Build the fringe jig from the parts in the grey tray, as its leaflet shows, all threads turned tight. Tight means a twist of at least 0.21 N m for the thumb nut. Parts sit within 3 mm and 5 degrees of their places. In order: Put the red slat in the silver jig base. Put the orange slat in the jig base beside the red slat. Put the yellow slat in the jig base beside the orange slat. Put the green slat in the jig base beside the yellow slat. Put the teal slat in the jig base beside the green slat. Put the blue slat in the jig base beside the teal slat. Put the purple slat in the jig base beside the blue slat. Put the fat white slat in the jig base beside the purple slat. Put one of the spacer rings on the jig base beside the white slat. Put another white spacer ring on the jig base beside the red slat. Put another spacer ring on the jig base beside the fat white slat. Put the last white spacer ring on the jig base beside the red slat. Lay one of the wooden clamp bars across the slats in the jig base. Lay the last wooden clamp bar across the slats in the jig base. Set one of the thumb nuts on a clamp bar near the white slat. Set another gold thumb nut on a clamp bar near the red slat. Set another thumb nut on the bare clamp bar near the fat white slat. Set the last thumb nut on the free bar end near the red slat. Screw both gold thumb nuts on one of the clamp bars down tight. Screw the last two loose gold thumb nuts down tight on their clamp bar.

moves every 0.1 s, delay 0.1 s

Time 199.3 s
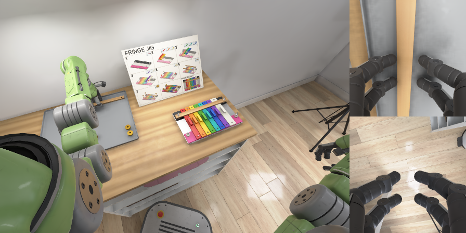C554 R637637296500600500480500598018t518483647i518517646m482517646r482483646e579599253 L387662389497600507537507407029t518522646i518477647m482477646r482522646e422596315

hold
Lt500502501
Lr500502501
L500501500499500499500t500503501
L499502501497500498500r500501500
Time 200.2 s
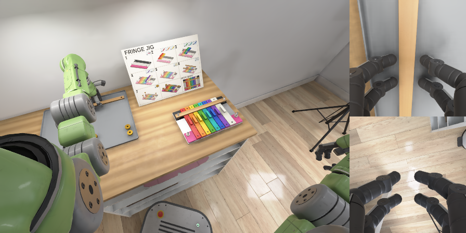C554 R637636296500600500480500598018t518483647i518517646m482517646r482483646e578598253 L386661390500600500537500407031t518524647i518477647m482478646r482524647e419590321

hold
Lt500499500r500498500
hold
L500501499t500498500r500497500
L500496500
L505487502r500497500
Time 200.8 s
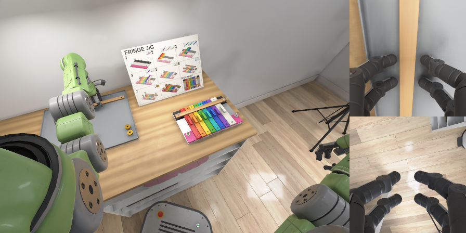C554 R637636296500600500480500598018t518483647i518517646m482517646r482483646e579598253 L386661390500600500537500407030t518524647i518477647m482478646r482523647e419590321

L514476505r500499500
L524472507r500501500
L531475510
L533481512
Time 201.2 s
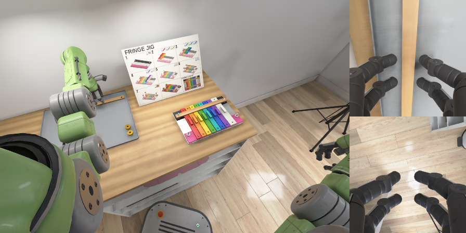C554 R637636296500600500480500598018t518483647i518517646m482517646r482483646e579598253 L395651393500600500537501407029t518522647i518477647m482478646r482522647e424586321

L532485512
L526489509
L517492505
L509495502
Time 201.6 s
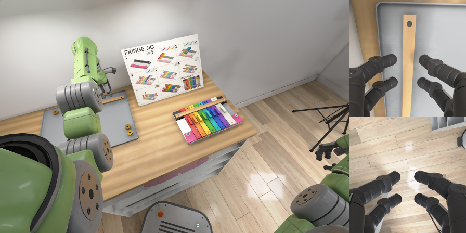C554 R637636296500600500480500598018t518483647i518517646m482517646r482483646e578598252 L405647397500600500537500407029t518522647i518477647m482478646r482523647e429582323

L504497500
hold
hold
hold
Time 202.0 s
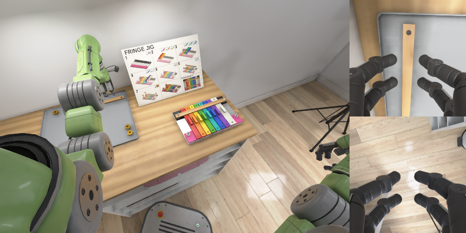C554 R637636296500600500480500598018t518483647i518517646m482517646r482483646e579598253 L407646398500600500537500407029t518522647i518477647m482478646r482523647e430582324

L495501497
L489504494
L479508490
L471512487
L466515485
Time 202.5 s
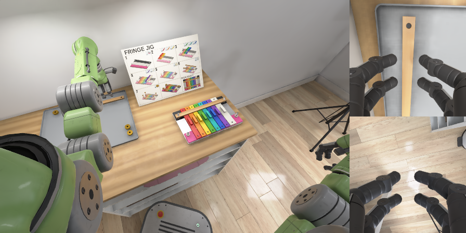C554 R637636296500600500480500598018t518483647i518517646m482517646r482483646e578598253 L399650395500600500537500407029t518522647i518477647m482478646r482523647e426584322

L466518485
L473520488500500500500
L482523491
L491519495
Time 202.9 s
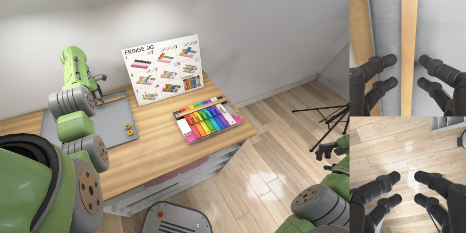C554 R637636296500600500480500598018t518483647i518517646m482517646r482483646e579598253 L388658390501600500537500407029t518522647i518477647m482478646r482523647e420588321

L497512498
L500504499
L500502498
hold
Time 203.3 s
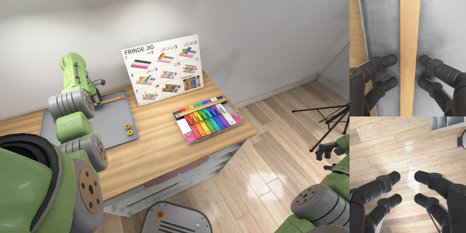C554 R637636296500600500480500598018t518483647i518517646m482517646r482483646e579598253 L386661390500600500537500407029t518522647i518478647m482478646r482523647e419589321

Lt500500499
Lt500496500i500503500m500502501r500497500
Lt500494500i500505500m500507501r500492500
Lt500495500i500505500m500506500r500490500
Lt500495500i500505500m500506500r500494500
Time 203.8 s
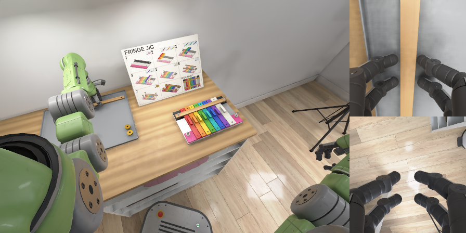C554 R637636296500600500480500598018t518483647i518517646m482517646r482483646e579598253 L386661390500600501537501407020t518517647i518481647m482480647r482517647e419589321

Lt500499500i500505500m500507500r500495500
Li500502499m500502499r500498499
L501503497t500494497i500509496m500510496r500490496
Lt500487495i500517493m500517493r500483493
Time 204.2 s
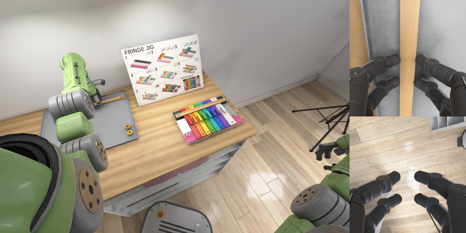C554 R637636296500600500480500598018t518483647i518517646m482517646r482483646e579598253 L386661390500600501537501407019t518517647i518482647m482481647r482516647e419590321

L501501498t500484493i500522490m500523490r500478490
L501494498i500521491m500522491e500501500
L501483498e501501499
L505464495e504500494
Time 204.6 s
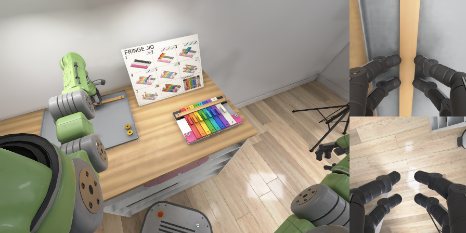C554 R637636296500600500480501598018t518483647i518517646m482517646r482483646e579598252 L387657389500600500537500407016t518515646i518483646m482483646r482515646e420590320

L512451489e508500492
L527461478
L541479468
L551493461
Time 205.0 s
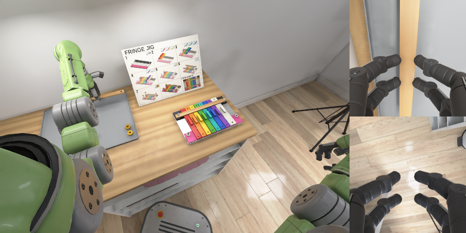C554 R637636296500600500480500598018t518483647i518517646m482517646r482483646e579598253 L399644380500600501537501407016t518515646i518483646m482483646r482515646e427594311

L554497461
L558500465499499499500
L560500470e529510469
L562500476
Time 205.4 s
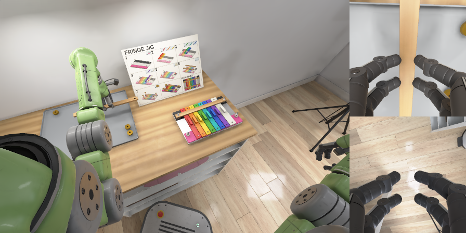C554 R637636296500600500480500598018t518483647i518517646m482517646r482483646e579598253 L422643367499600502538502407016t518515646i518483646m482483646r482515646e440598295

L564500481
L566500486498499499500
L566500488
L566500492
